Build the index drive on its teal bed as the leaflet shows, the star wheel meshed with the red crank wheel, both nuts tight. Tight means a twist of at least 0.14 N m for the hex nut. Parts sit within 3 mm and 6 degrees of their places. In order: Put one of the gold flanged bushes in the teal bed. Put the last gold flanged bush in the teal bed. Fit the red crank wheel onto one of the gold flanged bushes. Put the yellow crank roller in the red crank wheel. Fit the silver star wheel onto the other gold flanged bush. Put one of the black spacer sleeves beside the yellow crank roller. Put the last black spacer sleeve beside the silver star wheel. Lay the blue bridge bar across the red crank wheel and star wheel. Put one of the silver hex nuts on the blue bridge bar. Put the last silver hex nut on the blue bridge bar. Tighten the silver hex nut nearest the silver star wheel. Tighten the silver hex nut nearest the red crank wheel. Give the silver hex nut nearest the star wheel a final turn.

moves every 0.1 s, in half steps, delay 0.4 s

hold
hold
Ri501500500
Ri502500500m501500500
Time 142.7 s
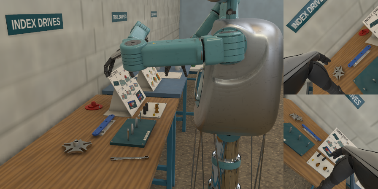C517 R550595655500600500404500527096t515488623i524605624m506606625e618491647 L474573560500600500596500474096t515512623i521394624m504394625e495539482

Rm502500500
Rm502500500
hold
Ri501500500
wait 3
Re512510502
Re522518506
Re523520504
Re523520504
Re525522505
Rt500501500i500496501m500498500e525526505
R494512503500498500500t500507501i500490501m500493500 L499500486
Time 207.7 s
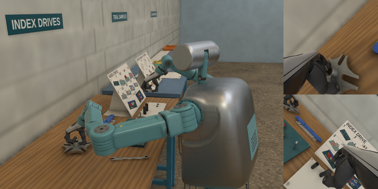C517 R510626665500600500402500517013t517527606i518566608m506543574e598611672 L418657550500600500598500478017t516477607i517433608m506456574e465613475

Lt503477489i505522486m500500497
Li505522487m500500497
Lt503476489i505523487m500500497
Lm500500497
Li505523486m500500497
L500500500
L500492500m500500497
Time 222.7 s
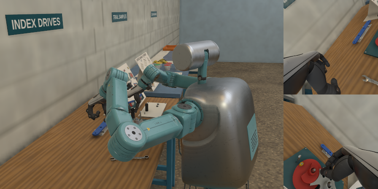C517 R485627585501600500402501522012t515531624i524557626m507560625e540601646 L456611511501600500588499453028t516483606i516424608m506457574e489596435

R494500478
R499500493
L500500500
hold
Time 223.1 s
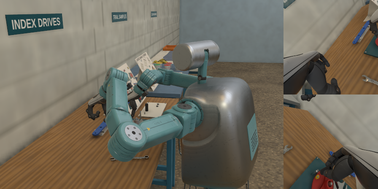C517 R481628565501600500402501522012t515531624i524557626m506560625e530592629 L456611511501600500588499453028t516483606i516424608m506457574e489596435

hold
hold
hold
R500508500
R498514499499500502500
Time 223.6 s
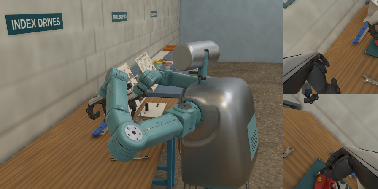C517 R481628563500600500402500522012t516531624i524557626m506560625e529592626 L456611511501600500588499453028t516483606i516424608m506457574e489596435

R498518499
R499520502
R499524502
R500530500
R500540500
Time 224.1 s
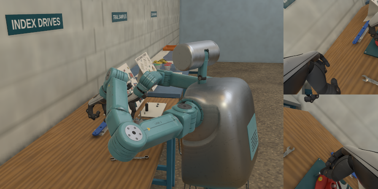C517 R480630563500600499402500522012t516531624i524557626m506560625e529593627 L456611511501600500588499453028t516483606i516424608m506457574e489596435

R500550500
R500550500
R500544500
R500530500
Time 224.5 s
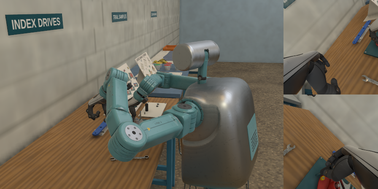C517 R480636563499600499402500522012t516531624i524557626m506560625e529596627 L456611511501600500588499453028t516483606i516424608m506457574e489596435

R500518500t500510497
R500508500
R500504500
hold
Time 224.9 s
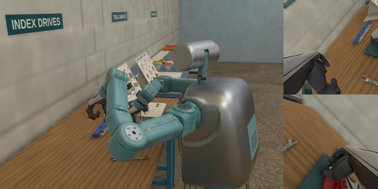C517 R480646563500600499402500522012t516531624i524557626m506559625e529603628 L456611511501600500588499453028t516483606i516424608m506457574e489596435

hold
R500500500t500505499i500497499m500498499
R500498500t500499500i500499500m500499500
R500496500i500501500m500501500
R500492500t500499500i499502500m500502500
R501480503t500499500i500503500m500503500e501482503
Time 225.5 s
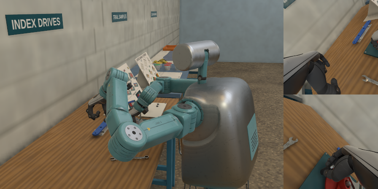C517 R480647563499600499402500522012t516531624i524557626m506559625e529604628 L456611511501600500588499453028t516483606i516424608m506457574e489596435

R501466510t500498500i500503500m500503500
R509456542t500491500i500513500m500508500
R518458577t500488500i500516500m500513500
R525470606t500491500
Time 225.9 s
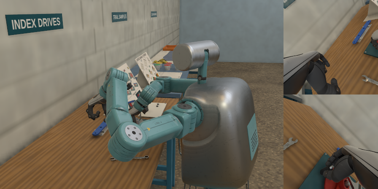C517 R480646563499600499402500522016t516529624i524558626m506561625e529604628 L456611511501600500588499453028t516483606i516424608m506457574e489596435

R528484621t500497500e574498597
R529496627e588502596
R530500630e597508588
R530502630e603510577
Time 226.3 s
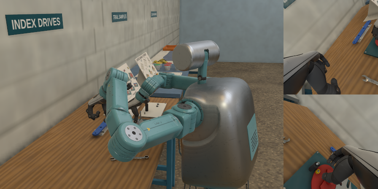C517 R483637575499600499402499522037t515520624i524572626m506571625e533599636 L456611511501600500588499453028t516483606i516424608m506457574e489596435

R530502630e606510565
R530502630501502498500e606508553
R530502630e604506540
R530502630e600508531
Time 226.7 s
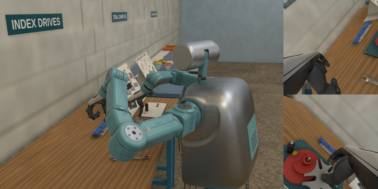C517 R489636603499600499402499521042t515519624i524576626m506575625e551600656 L456611511501600500588500453028t516483606i516424608m506457574e489596435

R530502630e594504521
R528504629e584502513
R528500629
R528502624
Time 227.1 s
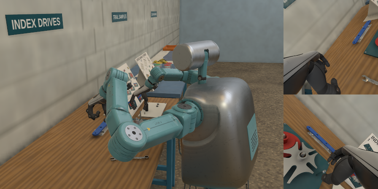C517 R495637631500600499402500522042t515519624i524576626m506575625e574602669 L456611511501600500588500453028t516483606i516424608m506457574e489596435

R527502614
R521502585
R512500555
R506500526
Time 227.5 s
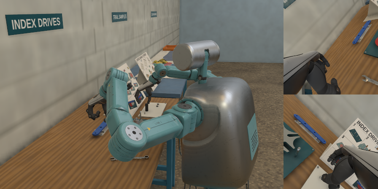C517 R501637659500600499402500522042t515519624i524576626m506575625e593603672 L456611511501600500588500453028t516483606i516424608m506457574e489596435

hold
R500500500
hold
hold
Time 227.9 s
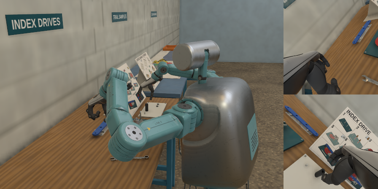C517 R505637676500600499402500522042t515519624i524576626m506575625e599603672 L456611511501600500588499453028t516483606i516424608m506457574e489596435

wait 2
R499512497t500507500i500494500m501495500
R498524495501498498500
R500540496i500493500m500495500
R500550496t500505500i500493500m500495500
R501542498i500493500m500495500
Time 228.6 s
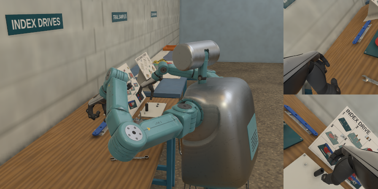C517 R505638676500600500403500522042t515519624i524576626m506575625e599603672 L456611511501600500588499453028t516483606i516424608m506457574e489596435

R501528498t500504500i500493500m500495500
R500514500502500501500t499504500i500493500m500495500
R500504500t499504500i500493500m500495500
Rt500504500i500493499m500495500
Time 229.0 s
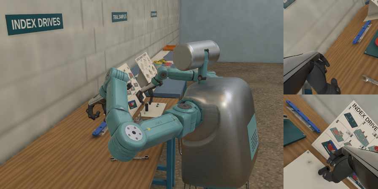C517 R505646675501600500402501521026t516527624i524567626m506568625e600606672 L456611511501600500588499453028t516483606i516424608m506457574e489596435

Rt500500499i500496499m500495500
Ri499499499m500495500
Rt501506499i499497499m500499499
Rt501511498i499495499m500499499
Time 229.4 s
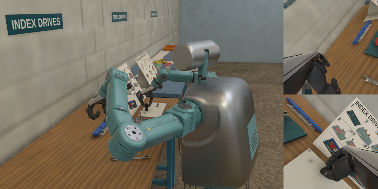C517 R505649675500600501402500521015t515530625i524559626m507562625e600607672 L456611511501600500588499453028t516483606i516424608m506457574e489596435

Rt501510498i499496499
Rm500497498
Rt501507498i499495498
hold
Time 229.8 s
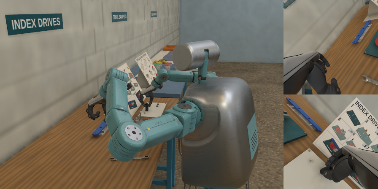C517 R505649675500600501402500521014t515530624i524557626m507560626e600607672 L456611511501600500588499453028t516483606i516424608m506457574e489596435

hold
R500488500
R500474500
R499454497e495480502
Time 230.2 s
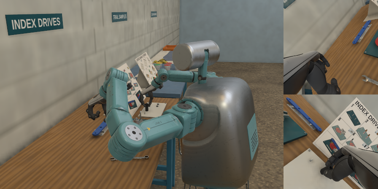C517 R505649675500600501402500521013t515531624i524557626m507561625e600607672 L456611511501600500588499453028t516483606i516424608m506457574e489596435

R496440491
R489434462
R485438429
R479446403
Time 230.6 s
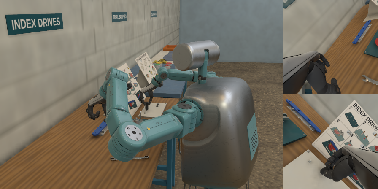C517 R505645675500600501402500521012t515531624i524556626m507561625e600606672 L456611511501600500588499453028t516483606i516424608m506457574e489596435

R476456388t501509498m499497499
R476464380t501510498m499496499e435476493
R475470382i499495499e426476488
R475484389e430478486
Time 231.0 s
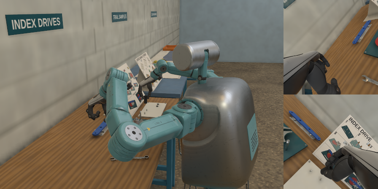C517 R502632664500600501402500521012t515531624i524556626m507561625e596602672 L456611511501600500588499453028t516483606i516424608m506457574e489596435

R479500403i498494498m500495498
R487514438498500499500
R493524471
R498518492
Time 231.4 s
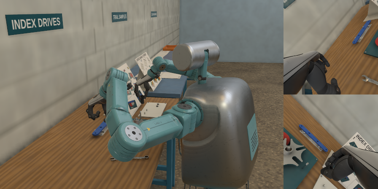C517 R497624639500600501402500522012t515532624i525557626m506561625e583597671 L456611511501600500588499453028t516483606i516424608m506457574e489596435

hold
hold
hold
hold
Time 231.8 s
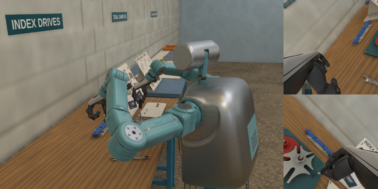C517 R495628627501600500402501522012t514532625i524556626m506561625e573596668 L456611511501600500588499453028t516483606i516424608m506457574e489596435

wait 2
R500508500499500502500
R501514498
R501518498
R501520498
R500524500
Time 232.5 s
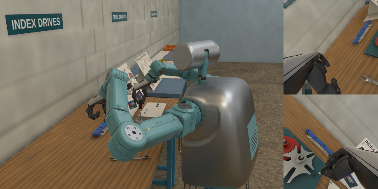C517 R495628627501600500402501522012t514532625i524556626m506561625e573597668 L456611511501600500588499453028t516483606i516424608m506457574e489596435

R500530500
R500542500497500501500
R500550500
R502548501
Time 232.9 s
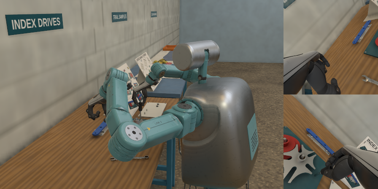C517 R495631627500600500402500522012t514532625i524556626m506561625e574599668 L456611511501600500588499453028t516483606i516424608m506457574e489596435

R500542500
R500532500
R500520500
R500508500i499496499
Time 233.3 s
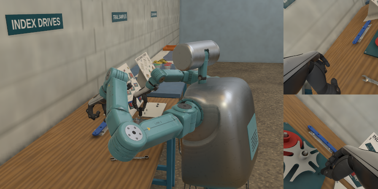C517 R495640627500600499402500522012t514532625i524556626m506561625e575603669 L456611511501600500588499453028t516483606i516424608m506457574e489596435

hold
hold
Rt501507498m500496498
R500498500t500502499i500499499m500499499
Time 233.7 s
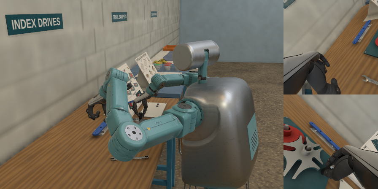C517 R495647627500600499402500522012t514532625i524556626m506561625e576607669 L456611511501600500588499453028t516483606i516424608m506457574e489596435

R500496500t500499500i500501500m500501500
R500492500t500499500i500502500m500502500
R500478500t500498500i500502500m500502500
R494462499t500498500i500503500m500502500
